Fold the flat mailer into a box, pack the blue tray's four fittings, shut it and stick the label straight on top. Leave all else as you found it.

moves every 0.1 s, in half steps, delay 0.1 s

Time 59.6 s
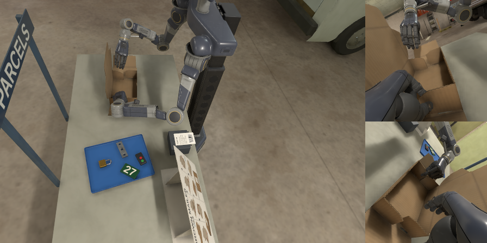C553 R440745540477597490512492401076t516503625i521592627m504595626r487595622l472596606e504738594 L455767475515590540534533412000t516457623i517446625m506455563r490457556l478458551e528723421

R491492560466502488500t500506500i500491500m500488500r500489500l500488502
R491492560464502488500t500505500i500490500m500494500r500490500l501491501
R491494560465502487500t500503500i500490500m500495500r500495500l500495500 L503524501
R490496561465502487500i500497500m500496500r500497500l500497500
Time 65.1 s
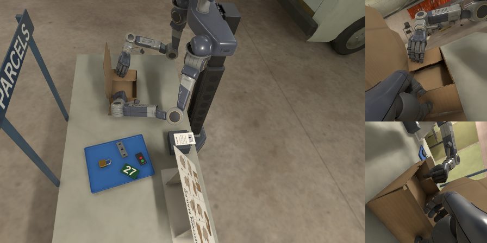C553 R439764531460587471522479405046t515518624i521579625m504578625r488575622l472577609e521744583 L455767475515591540534533412000t516457623i517446625m506455563r490457556l478458551e528723421

R494536499527514509500t500507500i500496500r500499500l500498500 L502512499t500502500i500498500
R497532499522514505500t501508499i500496500m500497500r500498500 L503506501t500503500i500498499
R498520501516510502500t501509499i500495500m500497500l500498500 L504496499t500504500i500497500
R501510504t502510499i500494500m500497500r500497500l500498500 L504482499t500514500i499488499m500502503r500500504l501502502
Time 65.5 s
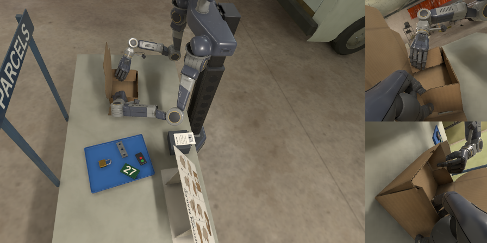C553 R438770531454588492513497401040t514521624i521577625m504575625r488573622l472575609e525745579 L455766475516590540535533412000t515461623i517443625m507455563r490457556l478458551e528723421

R502504506504502502500t502511498i500494499m500497499l500497500 L504464499t500522501i499480500m500501504r500502505l500501502
R500504507503502501500t502511498i500493499m500497500r500497500 L503450501t500519501i499483500m500500506r500502508l501502506e499482484
R501506504504502499500t502511498i500491499m500496500l500497500 L502444503498500501500i499490500m500500506r500501504l500501503e497478481
R501506504t502511498i500490499m500496500r500498500 L502446506497500502500m500500506r500499503
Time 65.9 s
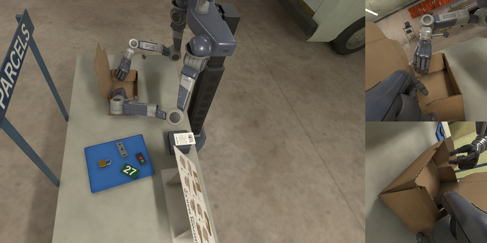C553 R438771532453588495512501401033t514526623i521575625m504572625r488570622l472572609e526745579 L455758475516590540535533412026t515481624i516425625m507456568r490459562l478460555e528721419

R500506507503502501500t502512497i500489498m500496499r500498500 L501456516491504504500m500501505r500500502l500500502
R500506507503502501500t503514497i499489498m500495499r500498500l501498500 L500466526484508508500
R500506507503502501500t503514497i499488498r500498500 L499478539477510512500
R501506509503502501500t503514497i499487498m500494499 L497488547473512513500m500500501r500501501l500500502
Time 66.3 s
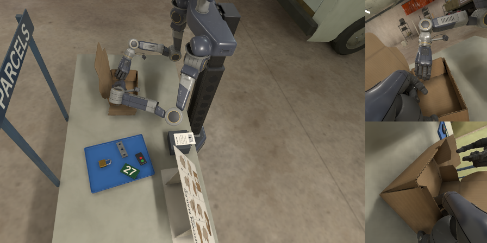C553 R438772532453588498511503401028t514528623i521573625m504570625r488568622l472570609e526745579 L455749478513594531530526408028t515483625i515423625m507457573r490459565l478460557e526717416

R499504510499500498500t504515496i500487497r500499500l500499500 L495504551471512514500
R499504510494498499500t504516496i500485497m500493498r500498500l500498500 L493522552474510515500e460480505
R499504510492496498500t504518495i500484496m500492498 L492548550477510512500l501500501e463492512
R500502507489494498500 L493570548480508510500e468508523
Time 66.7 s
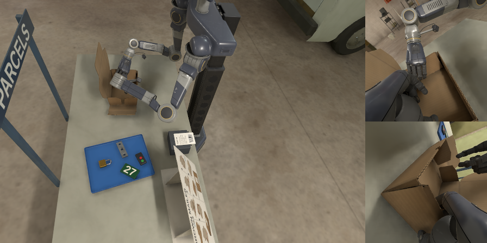C553 R438772533453588496512501401026t514530623i521572625m504569625r488567622l473568609e526745579 L453752488505599510520509402028t515483625i515423625m506456574r490460566l478461559e518712415

R501502509486494497500t505519494i499483495m500491497r500495499l500499500 L495578537485506507500e480518527
R501502509487494499500t505520494l500499500 L496574524490504507500e490520525
Rt505521493i499482495m500490497r500495498 L499564513e500520519
R502502503497500499500t505522493 L502552506
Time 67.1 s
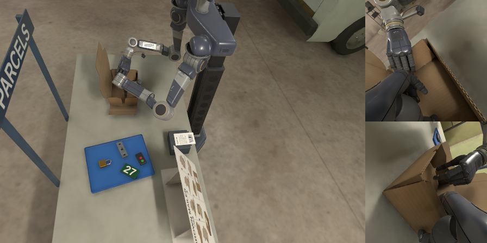C553 R438772534454588486516493402023t514531623i521570625m504568625r487565622l473567609e526744579 L452769495500600500516500401028t515483625i515423625m506456574r490460566l479461559e513714421

Rt505523492i500482495m501491497r500495498 L503536501
Rt506524491m501491496r500496499 L502526499
Rt506525490 L501516502
Rt506526490i499482495m500490496 L502520499
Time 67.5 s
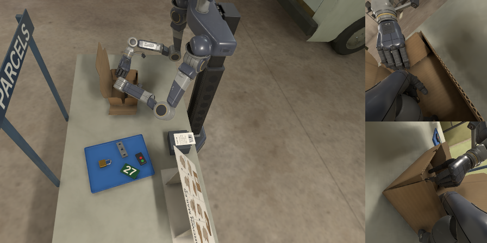C553 R438772534454588486516493402022t514532623i521569625m504567625r487564621l473567609e526744579 L452774495500600500516500401029t515484624i515424625m507456574r490460566l479461559e514717423

L502520499
Rt506527489i499481494r501495499 Lt499498500
Rt507528488i500480493m501490496 Lt500496500i500502501
Lt500491499i500506500m500500498r500500498l500500498
Rt507529488m501489496r500497499 Lt500488499i501509499m500500497r500500497
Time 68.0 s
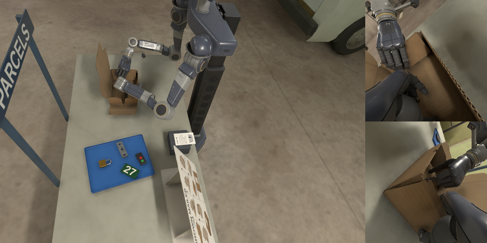C553 R438772534454588486516493402021t514532623i521569625m504567625r487564622l473567609e526744579 L451775495500600500516500401029t516485624i515425625m506456574r490460566l479461559e513717423

Lt500488499l501500497
Lt500490499i501506499m500500497r500500497
Lt500492499i500501500m500500497r500500497l500500498
Lt499494500i499498501m500500497l500500498
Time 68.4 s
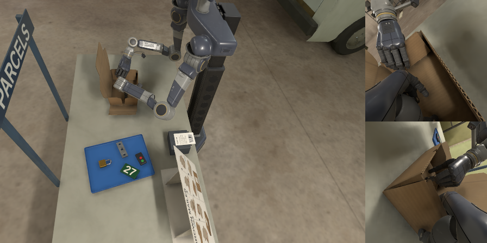C553 R438772534454588486516493402020t514532623i522568625m505566625r487564622l473567609e526744579 L451775495500600499516500401025t516483624i516431624m507456571r490460563l479460557e513717423

Lt499495500i499497501m500500497r500499498
Lt499496500i499496501m500500499r500499500
Lt499497500m500500501l500500501
Li499495501m500500503r499500502
R502502499501500497500t507525490i498483495m500491496 Ll500500502
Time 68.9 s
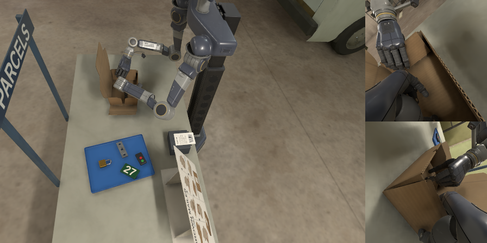C553 R438772534454588486516493402020t514532623i522568625m505567625r487564622l473567609e526744579 L451775495500600500516500401025t516484624i516431624m507456568r491459561l479460555e513717423

R502502496506504494500t506517494i499488496m500493497 Lt499498500m500500503r500500502l500500502
R503502491513506491500t506511497i499491498m500495498r501498499 Li499494501r500500502
R503504486520508490500t506508498i500493498m500496498
R505506485520510490500t505508499i500495499m500497499r501500500 Lm500500501l501500501
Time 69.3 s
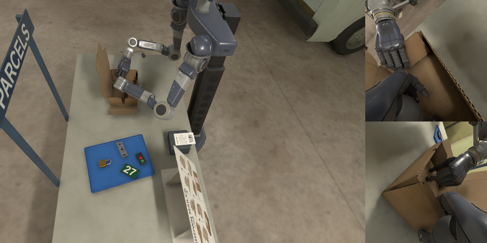C553 R438772534456590492513498401022t514530623i521568625m504566624r487563621l473567609e524744580 L451775495500600500516500401025t516484624i515431624m507457571r490459563l478460557e513717423

R507510488519508485500t504508498i500497499m500499499r500501501 Lr500500501
R507514493517506479500t504508498i500499500m500501500e454492525
R507512496512504485500i500500501 Li500494501
Rt504508499m500501501 Lm500500501
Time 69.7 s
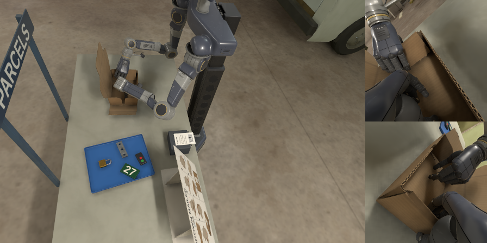C553 R438773532465593508508511401025t514525624i521567624m504565623r488564622l473567609e516743584 L451775495500600500516500401025t516484624i515431624m507457572r490460564l479461558e513717423

Rt502507499i500499500
Rt502506499
R503506498t502510498i500497499
R502504503t503522494i500491498m500496499r500499499
